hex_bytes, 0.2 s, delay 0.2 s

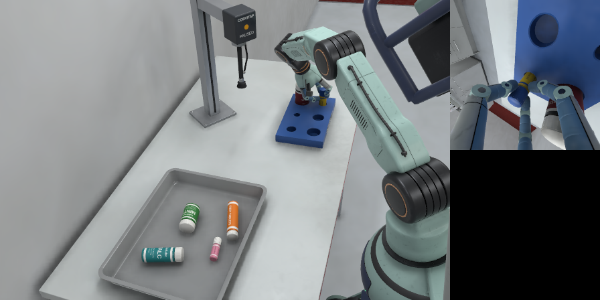R 274 877 1372, 48 86 19, -73 27 63, 21, tips 0 -22 146, 13 7 144, -16 10 145. Camera 950, -5 63 78, 100 8 0

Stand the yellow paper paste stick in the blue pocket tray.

800800800800800800CB98007EC8028128088007EF80D802
